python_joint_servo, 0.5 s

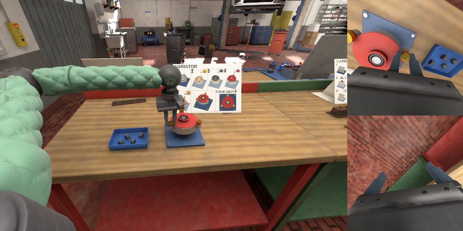R joints 114 78 -99 107 -81 102 -151, 660 -559 223, 0 0 -100, 0 100 0, 110. L joints 102 69 -98 125 -85 90 -81, 616 348 108, 0 0 -100, -70 71 0, 23. Torso joints 623. Head 31 32. Camera 137 45 503, 72 43 -54, 51 -86 0
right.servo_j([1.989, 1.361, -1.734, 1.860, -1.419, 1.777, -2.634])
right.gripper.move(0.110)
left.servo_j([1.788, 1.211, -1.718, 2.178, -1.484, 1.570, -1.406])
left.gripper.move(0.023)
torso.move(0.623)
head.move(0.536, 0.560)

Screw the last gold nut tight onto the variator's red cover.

right.servo_j([1.988, 1.362, -1.735, 1.861, -1.419, 1.776, -2.634])
left.servo_j([1.777, 1.212, -1.707, 2.178, -1.485, 1.571, -2.488])
left.gripper.move(0.000)
head.move(0.535, 0.560)
